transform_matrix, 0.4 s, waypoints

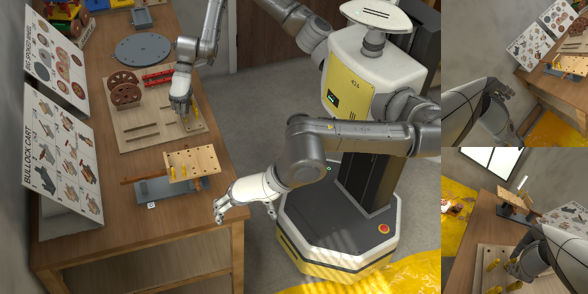R 589 -281 58, 4 3 -100, 69 72 5, 1, tips 16 37 134, 18 61 135, 7 48 72, -11 44 63. L 688 320 293, 0 0 -100, -86 52 0, 104, tips 9 10 133, 25 -112 135, 7 -113 135, -11 -113 131. Base. Camera 996 826 1174, -29 -60 -74, -88 47 -3
right matrix: -0.723 0.690 0.040 0.589 0.691 0.722 0.034 -0.281 -0.005 0.052 -0.999 0.058; gripper: 0.001; thumb: 0.016 0.037 0.134; index: 0.018 0.061 0.135; middle: 0.007 0.048 0.072; ring: -0.011 0.044 0.063
left matrix: -0.517 -0.856 0.003 0.688 -0.856 0.517 0.003 0.320 -0.004 -0.001 -1.000 0.293; gripper: 0.104; thumb: 0.009 0.010 0.133; index: 0.025 -0.112 0.135; middle: 0.007 -0.113 0.135; ring: -0.011 -0.113 0.131
base: 0.000 0.000 0.000

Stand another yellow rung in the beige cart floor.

right matrix: -0.723 0.690 0.040 0.589 0.691 0.722 0.035 -0.281 -0.005 0.053 -0.999 0.074; gripper: 0.000; thumb: 0.017 0.046 0.131; index: 0.019 0.053 0.132; middle: 0.007 0.049 0.068; ring: -0.011 0.047 0.060
left matrix: -0.517 -0.856 0.002 0.688 -0.856 0.517 0.003 0.320 -0.004 -0.001 -1.000 0.293
